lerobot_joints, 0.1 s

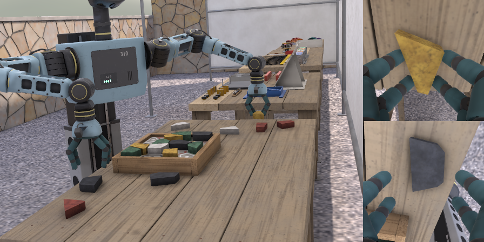R joints 104 77 -116 125 -94 78 4, 377 -290 77, -1 1 -100, -71 -70 0, 73, tips 19 -45 131, 19 45 131, -19 45 131, -19 -45 131. L joints 62 110 -87 89 100 -68 12, 260 638 51, -1 0 -100, -82 -57 1, 39, tips 19 27 131, 19 -28 131, -19 -18 131, -19 17 131. Torso joints 684. Base. Camera 1558 -927 464, -74 63 -21, 66 75 -7
{"right_j1.pos": 103.8, "right_j2.pos": 76.6, "right_j3.pos": -115.5, "right_j4.pos": 125.4, "right_j5.pos": -94.0, "right_j6.pos": 78.2, "right_j7.pos": 3.6, "right_grip.pos": 65, "right_thumb_x.pos": 18.6, "right_thumb_y.pos": -44.7, "right_thumb_z.pos": 130.8, "right_index_x.pos": 18.6, "right_index_y.pos": 44.6, "right_index_z.pos": 131.1, "right_middle_x.pos": -18.6, "right_middle_y.pos": 44.8, "right_middle_z.pos": 131.0, "right_ring_x.pos": -18.6, "right_ring_y.pos": -45.1, "right_ring_z.pos": 131.1, "left_j1.pos": 62.4, "left_j2.pos": 110.0, "left_j3.pos": -87.1, "left_j4.pos": 89.1, "left_j5.pos": 100.2, "left_j6.pos": -67.6, "left_j7.pos": 11.7, "left_grip.pos": 35, "left_thumb_x.pos": 18.5, "left_thumb_y.pos": 27.2, "left_thumb_z.pos": 130.8, "left_index_x.pos": 18.6, "left_index_y.pos": -28.1, "left_index_z.pos": 130.8, "left_middle_x.pos": -18.6, "left_middle_y.pos": -17.7, "left_middle_z.pos": 131.0, "left_ring_x.pos": -18.6, "left_ring_y.pos": 17.4, "left_ring_z.pos": 131.0, "t1.pos": 684.5, "forward.pos": 0.0, "left.pos": 0.0, "turn_left.pos": 0.0}

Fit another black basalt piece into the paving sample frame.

{"right_j1.pos": 101.2, "right_j2.pos": 77.0, "right_j3.pos": -117.4, "right_j4.pos": 123.4, "right_j5.pos": -97.1, "right_j6.pos": 74.9, "right_j7.pos": 0.4, "right_grip.pos": 66, "right_thumb_x.pos": 18.6, "right_thumb_y.pos": -44.9, "right_thumb_z.pos": 130.8, "right_index_x.pos": 18.6, "right_index_y.pos": 44.7, "right_index_z.pos": 131.1, "right_middle_x.pos": -18.6, "right_middle_y.pos": 45.6, "right_middle_z.pos": 130.8, "right_ring_x.pos": -18.6, "right_ring_y.pos": -46.1, "right_ring_z.pos": 131.1, "left_j1.pos": 66.3, "left_j2.pos": 114.0, "left_j3.pos": -81.4, "left_j4.pos": 97.2, "left_j5.pos": 98.0, "left_j6.pos": -76.2, "left_j7.pos": 17.3, "left_grip.pos": 22, "left_thumb_x.pos": 18.5, "left_thumb_y.pos": 21.9, "left_thumb_z.pos": 129.2, "left_index_x.pos": 18.6, "left_index_y.pos": -19.3, "left_index_z.pos": 128.9, "left_middle_x.pos": -18.6, "left_middle_y.pos": -8.5, "left_middle_z.pos": 128.1, "left_ring_x.pos": -18.6, "left_ring_y.pos": 8.5, "left_ring_z.pos": 127.8, "t1.pos": 685.3, "forward.pos": 0.0, "left.pos": 0.0, "turn_left.pos": 0.0}
